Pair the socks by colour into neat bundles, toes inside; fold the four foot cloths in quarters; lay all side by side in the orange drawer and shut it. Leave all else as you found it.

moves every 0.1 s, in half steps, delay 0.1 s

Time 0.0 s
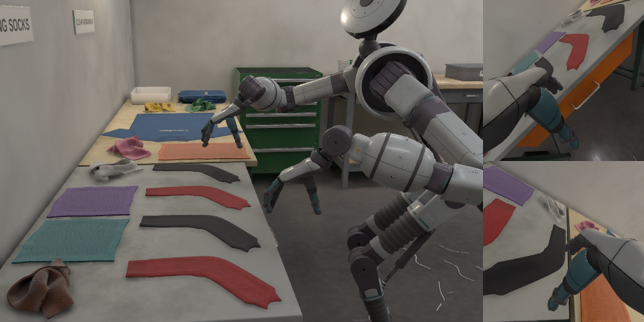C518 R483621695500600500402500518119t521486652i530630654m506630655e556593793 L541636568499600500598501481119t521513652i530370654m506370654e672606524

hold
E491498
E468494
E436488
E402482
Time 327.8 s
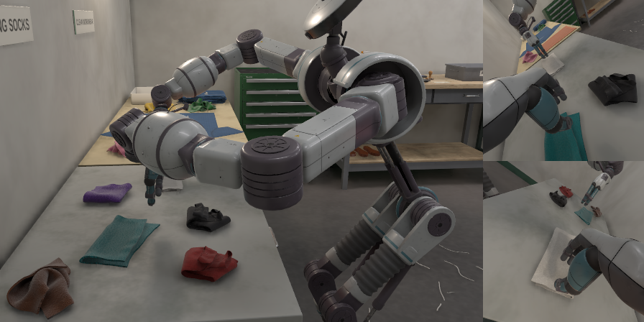C518 R428633679500600500510500400049t521523653i530593655m505592655e511530745 L438623554500600501494501400045t521474653i530409655m506409655e516570454

L495508489498508500500
hold
hold
hold
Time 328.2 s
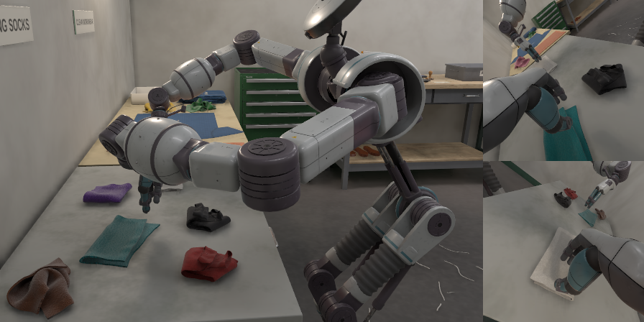C518 R428634678500600500512500401049t521523653i530593655m505592655e510530745 L437625552500600500488500401045t521474653i530410655m506409655e515570455

hold
R498500498
R498500498 L500500498
L500500498
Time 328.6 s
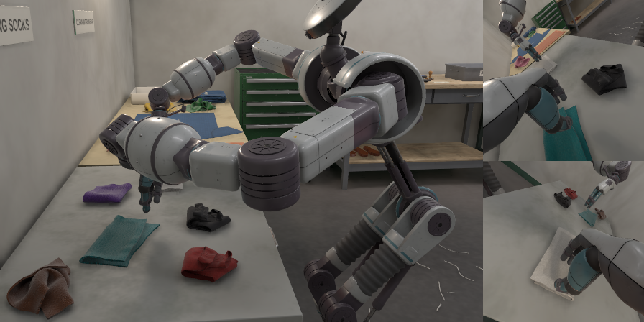C518 R428634678500600500512500401049t521523653i530593655m505592655e510530745 L437625551500600500488500401045t521474653i530410655m506409655e515570455

hold
hold
R500510498
R500518496
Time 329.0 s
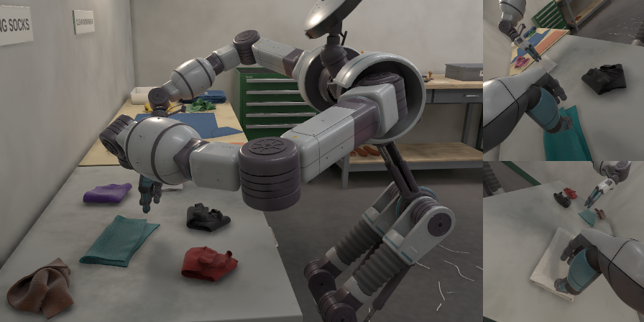C518 R428635678500600500512500401049t521523653i530593655m505592655e510530745 L437625551500600500488500401045t521474653i530410655m506409655e515570455

R500522496
R500522498
R500522498
R500522496t500502500i500498500m500498500
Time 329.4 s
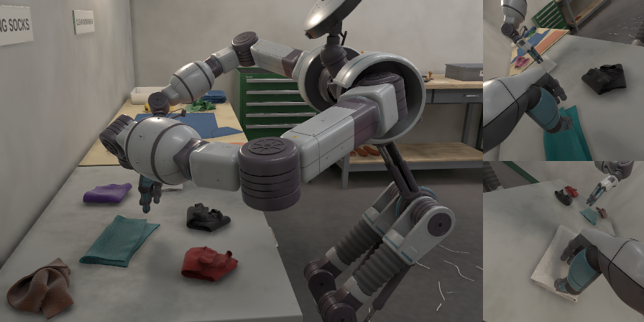C518 R428640677500600500512500401049t521523653i530593655m505592655e508532744 L437625551500600500488500401045t521474653i530410655m506409655e515570455

R500514496i500499500m500499500
R500504496t501508499i500495499m501497499
R500502496t501517497i500490498m501495498
R500502496t502525495i500485497m500492498
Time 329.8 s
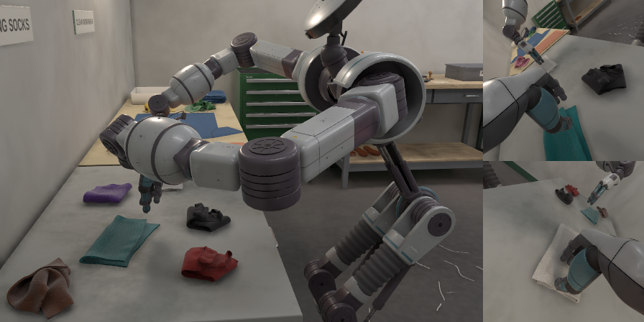C518 R428641676500600500512500401037t522531652i530587654m506589654e507533744 L437625551500600500488500401045t521474653i530410655m506409655e515570455

R500502496t502521495i500487498m500492499
R500502496t501515496i500490498m500493499
R500502496t501509498i500492499m500493500
R500500496t500507498i500492498m500494499
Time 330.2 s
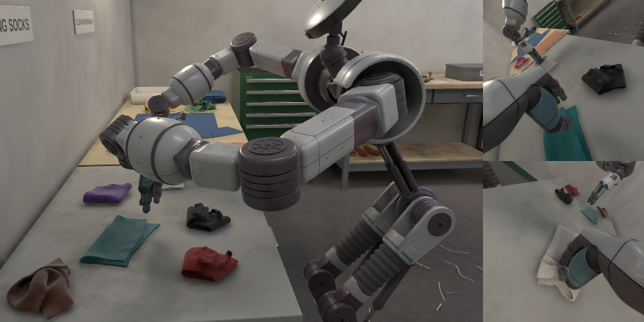C518 R428642675500600500512500401008t523549648i530576652m506579652e507533743 L437625551500600500488500401045t521474653i530410655m506409655e515570455

R500500496t500508498i500492498m500495499
Rt501509497i499491498m500495499
R500502498t501510497i499490498m500495500
R500502496
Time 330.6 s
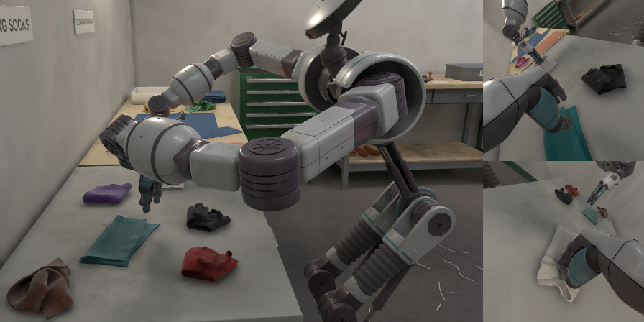C518 R428642675500600500512500401005t523550649i529574653m506575652e507532743 L437625551500600500488500401045t521474653i530410655m506409655e515570455

Rt501512496i500489497m500495499
R500502498t501513496m500495499
Rt501514496i500489497m500495499
R500502498i500488496
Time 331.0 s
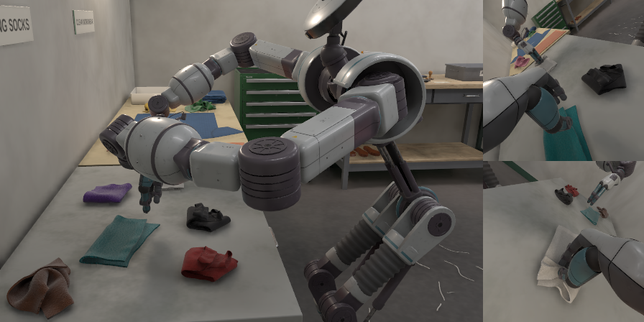C518 R428641674500600500512500401003t523550650i529573653m506573653e507532743 L437625551500600500488500401045t521474653i530410655m506409655e515570455

Rt501515495i500487496m501494498
Rt501516494
R500504498i500486495
Rm500494498
hold
